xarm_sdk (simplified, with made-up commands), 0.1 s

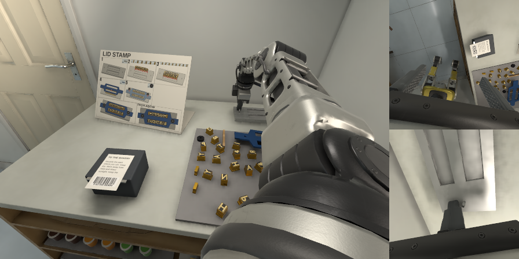R 339 -780 894, 13 -23 -97, -46 85 -26, 0. L 402 -42 1276, 0 0 -100, 0 -100 0, 110. Base. Head -55 35. Camera 91 -72 1278, 47 -67 -58, -82 -58 0
right.set_servo_cartesian([339.2, -779.8, 894.5, -165.0, 0.3, -151.3])
right.set_gripper_position(0)
left.set_servo_cartesian([401.7, -41.7, 1275.7, 180.0, 0.0, 0.0])
left.set_gripper_position(850)
base.move(0.0, 0.0, 0.0)
head.move(-54.6, 35.2)

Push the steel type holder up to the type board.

right.set_servo_cartesian([337.2, -777.0, 893.0, -165.0, 0.3, -151.3])
left.set_servo_cartesian([401.6, -41.7, 1275.7, 180.0, 0.0, 0.0])
